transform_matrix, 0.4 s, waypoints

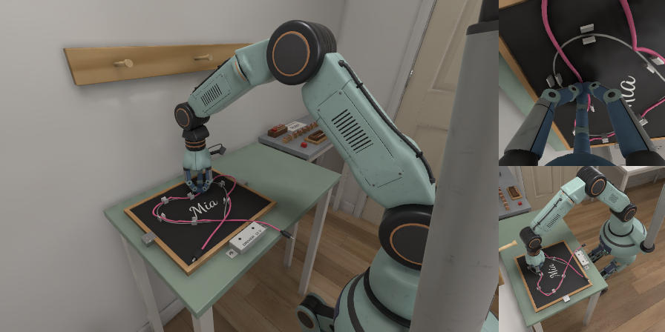R 530 62 808, -1 -1 -100, -74 67 0, 0, tips 0 -5 147, 6 4 148, -5 3 147. Base. Camera -10 448 1271, 56 -66 -50, -75 -66 3
matrix: -0.673 -0.739 -0.011 0.530 -0.739 0.673 -0.007 0.062 0.013 0.003 -1.000 0.808; gripper: 0.000; thumb: 0.000 -0.005 0.147; index: 0.006 0.004 0.148; middle: -0.005 0.003 0.147
base: 0.000 0.000 0.000

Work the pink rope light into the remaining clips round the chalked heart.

matrix: -0.651 -0.758 0.050 0.530 -0.750 0.632 -0.195 0.064 0.116 -0.165 -0.980 0.812; gripper: 0.039; thumb: 0.000 0.022 0.129; index: -0.027 -0.015 0.118; middle: 0.026 -0.015 0.119
